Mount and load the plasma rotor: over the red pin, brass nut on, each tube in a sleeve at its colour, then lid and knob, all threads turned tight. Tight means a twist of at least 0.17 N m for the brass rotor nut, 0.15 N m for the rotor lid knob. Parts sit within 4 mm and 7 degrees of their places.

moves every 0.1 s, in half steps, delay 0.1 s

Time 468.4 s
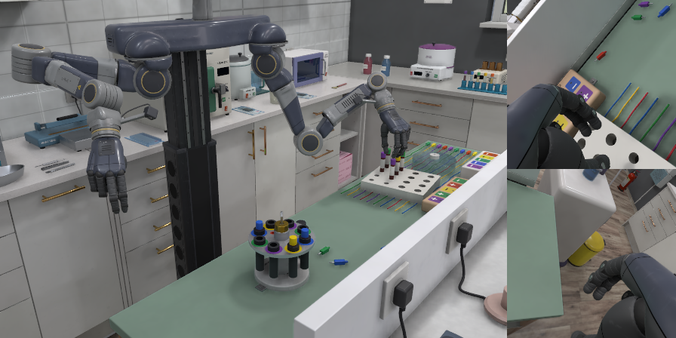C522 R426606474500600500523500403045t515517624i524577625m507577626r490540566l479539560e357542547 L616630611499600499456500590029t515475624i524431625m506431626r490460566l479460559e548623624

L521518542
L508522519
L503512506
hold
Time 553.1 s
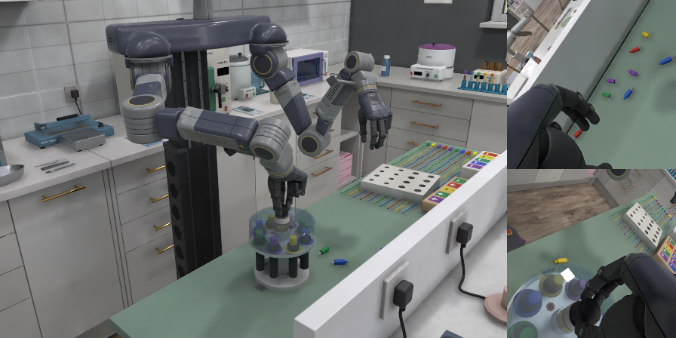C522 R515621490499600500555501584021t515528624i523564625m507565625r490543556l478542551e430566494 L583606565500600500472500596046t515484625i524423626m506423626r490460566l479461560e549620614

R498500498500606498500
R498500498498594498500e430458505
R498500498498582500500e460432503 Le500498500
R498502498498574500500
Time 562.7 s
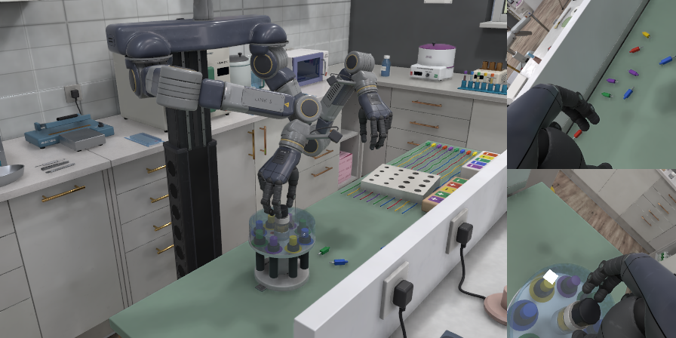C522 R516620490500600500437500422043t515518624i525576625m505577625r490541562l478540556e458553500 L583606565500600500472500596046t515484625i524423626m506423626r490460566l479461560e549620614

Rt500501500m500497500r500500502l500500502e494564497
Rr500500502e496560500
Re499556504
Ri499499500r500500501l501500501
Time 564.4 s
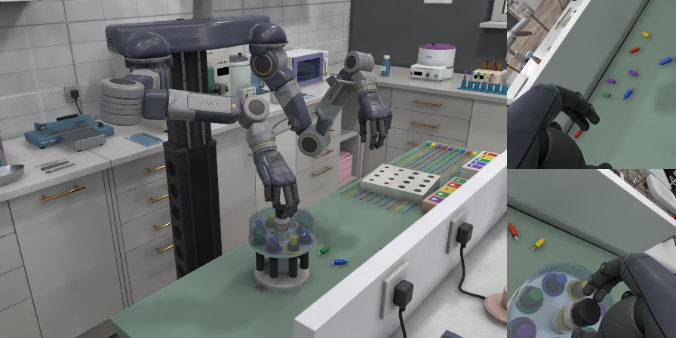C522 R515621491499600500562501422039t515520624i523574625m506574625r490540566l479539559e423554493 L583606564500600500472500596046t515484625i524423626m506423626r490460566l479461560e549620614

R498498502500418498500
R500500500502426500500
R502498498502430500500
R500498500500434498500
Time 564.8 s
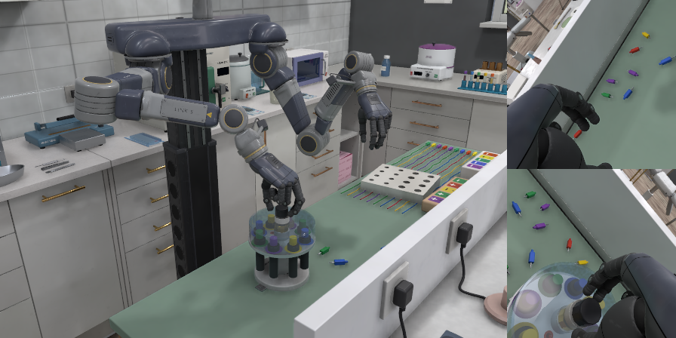C522 R515621491499600501595501470039t515520624i523574625m506574625r490540566l479539559e413555495 L583606564500600500472500596046t515484625i524423626m506423626r490460566l479461560e549620614

R500498502500432498500
R498498500500430500500e512536499
R498498502500426498500
R500498504500420498500
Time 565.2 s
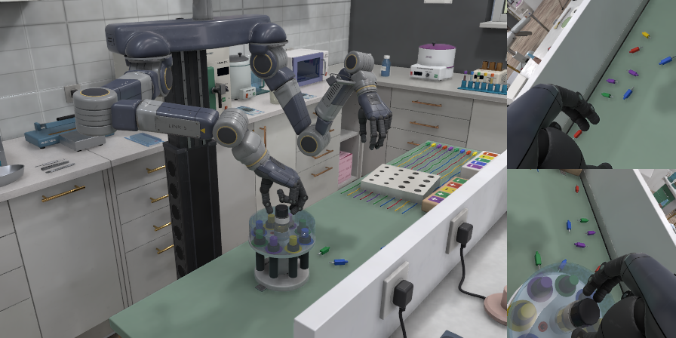C522 R515620490500600500597500522039t515520624i523574625m506574625r490540566l479539559e414563495 L583606564500600500472500596046t515484625i524423626m506423626r490460566l479461560e549620614

R500500504500408500500e568530496
R498500502500400500500
R500498502500396500500e609500501
R499498504498396500500
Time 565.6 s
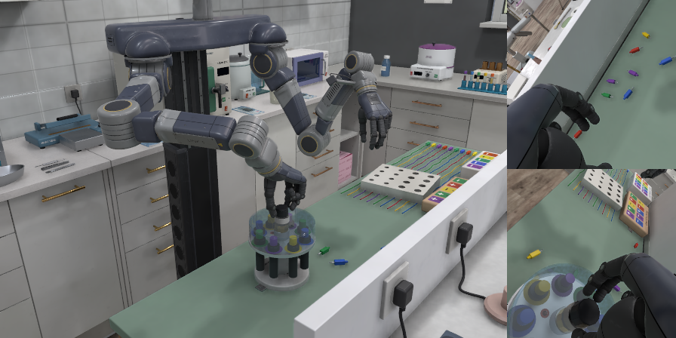C522 R515621490500600501557499582039t515520624i523574625m506574625r490540566l479539559e433568494 L583606564500600500472500596046t515484625i524423626m506423626r490460566l479461560e549620614

R498498502498396500500e621480519
R498498502498408500500t500505500i500496500m500496500
R498496502498432500500
R496498500498456502500t500505500i500496500m500496500
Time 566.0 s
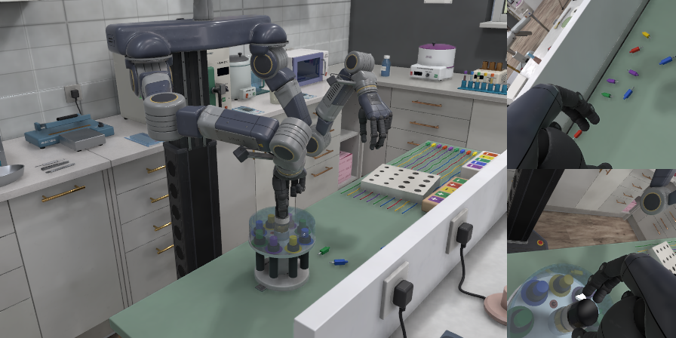C522 R516620491501600501493500600033t515523624i523571625m506571625r490540566l479539559e454564498 L583606565500600500472500596046t515484625i524423626m506423626r490460566l479461560e549620614

R496498500498480502500t500504500i500496500m500496500
Rt500499500i500496500m500496500
Ri500496500m500496500
Ri500496500m500496500
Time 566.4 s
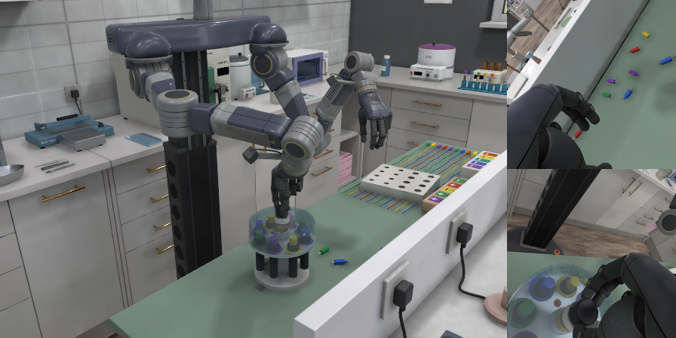C522 R515620490500600500484500599028t515524625i523567625m506566625r490540566l479539559e457564499 L583606564500600500472500596046t515484625i524423626m506423626r490460566l479461560e549620614

R498500502500512500500i500501500m500496500
R498500500500536500500m500496500e466504488
R496500500500564498500m500495500
R494500501500586498500t500506499i500498500m500498499e402516474
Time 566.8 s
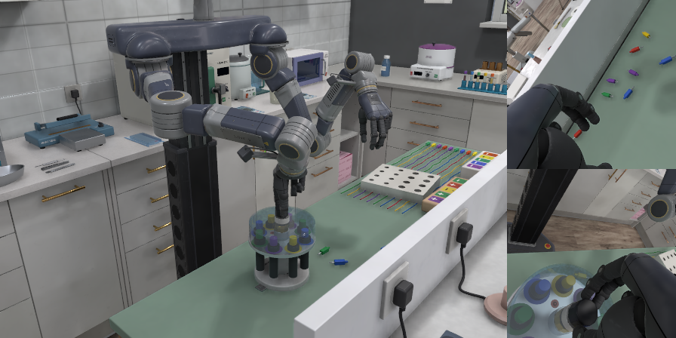C522 R516621491500600500511500599028t515523625i523568625m506563626r490540566l479539559e449565496 L583606565500600500472500596046t515484625i524423626m506423626r490460566l479461560e550620614

R496500499500598500500t502523494i499489498m500491496r500500498l500500498
R496500500500604500500t504537486i498482494m499484492r500500497e392512489
R496498502500604498500t505540482i497480492m499479489l501500497
R496498502500600498500t506540481i497479492m499478489r500500497e406490504
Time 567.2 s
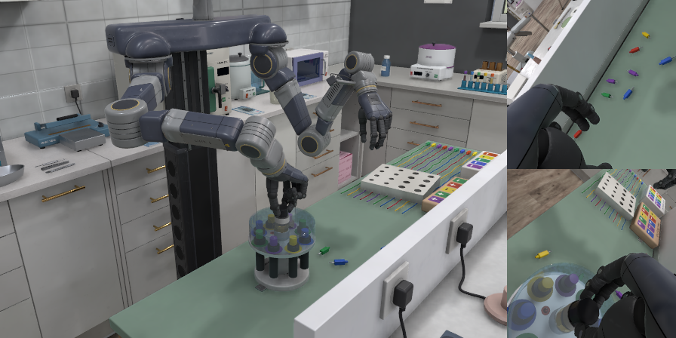C522 R515621490499600500577501564021t514528624i523564625m505562625r490540564l479539557e424567494 L583606564500600500472500596046t515484625i524423626m506423626r490460566l479461560e549620614

R499498504500594500500r500500497l501501497e432458502
R497498504500582500500
R497498506500574500500r500500497l500500498e476434503
R497498506500568500500l500500498
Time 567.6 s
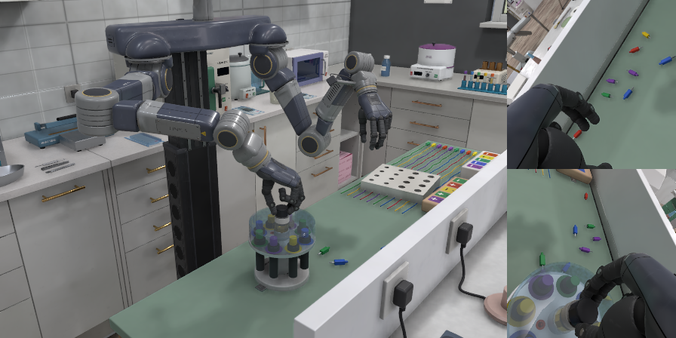C522 R515621490500600500600500504021t514527624i524564625m509563625r490540560l479540554e413556495 L583606564500600500472500596046t515484625i524423626m506423626r490460566l479461560e550620614

R497498508500562500500r500501497l500500498e517414504
R499498508500558502500e535416506
R499498508500556502500t507540481m496477488r500501498l500501498e537446504
R499498508500562502500e536478500
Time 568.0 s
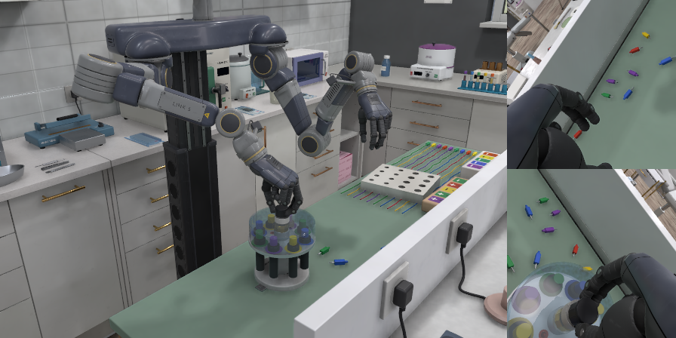C522 R515621490500600500591500459021t514528624i524564625m508563625r490541558l479540552e418540496 L583606564500600500472500596046t515484625i524423626m506423626r490460566l479461560e549620614

R499498506500570500500e544496497
R500498504500574500500m501480490r499501499l500501499
R500498504500584500500e572506497
R503498506498598500500
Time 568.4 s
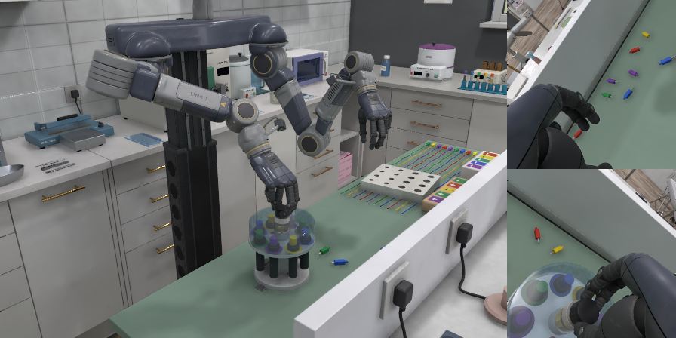C522 R514621490501600501554500416020t516528624i524564625m507562625r490541556l478541551e428540495 L583606564500600500472500596046t515484625i524423626m506423626r490460566l479461560e549620614

R505498505498602502500m498479489r500502499e606514507
R505498505500602502500
R507498505500604500500e595526519
R507498505500602500500t505534486i497484494m496481490
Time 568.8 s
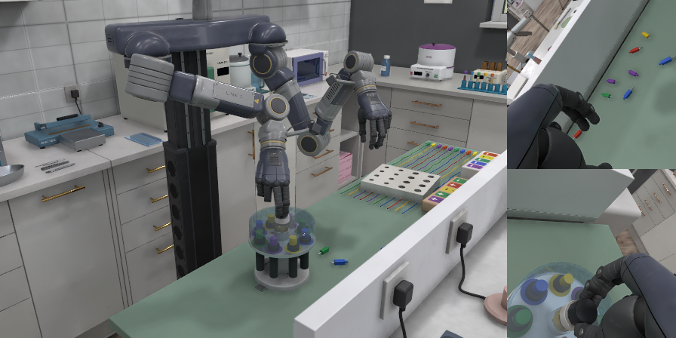C522 R514621490500600500478500402021t514527624i524563625m510562625r490543556l478542550e449545497 L583606564500600500472500596046t515484625i524423626m506423626r490460566l479461560e549620614

R506498503500582500500t503513496i499494498m498493497
R504498503500556498500t502499500i500501500m500499500r500499500e542516515
R504498501500530498500t502498500i500502500m500501500
Rt502497500i500503500m501502500
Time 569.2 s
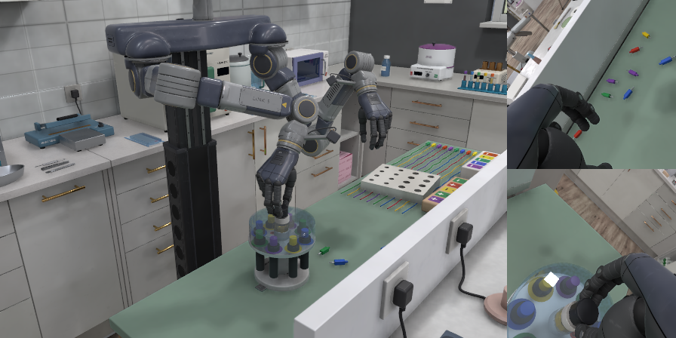C522 R515621490500600500438499422025t513525624i525565625m509564626r490542556l478542550e459549500 L583606564500600500472500596046t515484625i524423626m506423626r490460566l479461560e549620614

Rt502496500i500504500m501503500
R502498502t502492500i500510500m500511499r500500503l500500503
Rt500495500i499508500m498511499r500499503l500499503
Rt500498500i499504500m497509499r500498507l501498506e500514498
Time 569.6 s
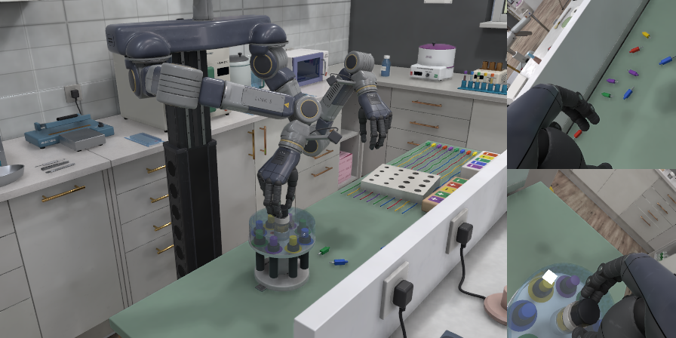C522 R515621490500600500437500422040t515518624i525574625m509574625r490542558l478541553e459549500 L583606565500600500472500596046t515484625i524423626m506423626r490460566l479461560e549620614

R498498502m498501500r500500504l500499503e495538495
Rr500499503l501498503e493556493
Rm499497500r500500502l501499503e494564497
Re496562500
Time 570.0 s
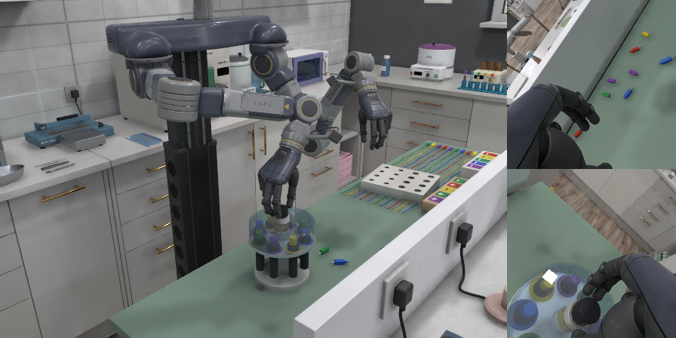C522 R515621491500600500437500422041t515519624i524574625m507575625r490540563l479539557e457559499 L583606565500600500472500596046t515484625i524423626m506423626r490460566l479461560e549620614

Rr500500502e499558504
Rr500500502l500500501e497544504
Rr500500502l500500501
hold
